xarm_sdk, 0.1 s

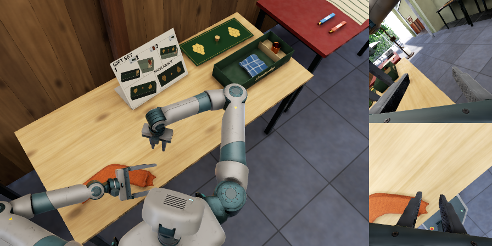R 474 -160 173, 0 0 -100, -68 -73 0, 40. L 344 -77 180, -18 -95 -26, -83 29 -48, 100. Base. Camera -67 60 1435, 41 -27 -87, -49 -87 4
right.set_servo_cartesian([473.8, -160.2, 172.8, -180.0, 0.2, -42.8])
right.set_gripper_position(267)
left.set_servo_cartesian([343.9, -77.5, 180.0, -118.8, -56.8, -166.3])
left.set_gripper_position(665)
base.move(0.0, 0.0, 0.0)

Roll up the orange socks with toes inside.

right.set_servo_cartesian([473.9, -160.0, 172.9, -180.0, 0.2, -42.8])
left.set_servo_cartesian([359.2, -99.5, 183.8, -116.0, -68.4, -156.5])
base.move(0.0, -0.1, 0.0)
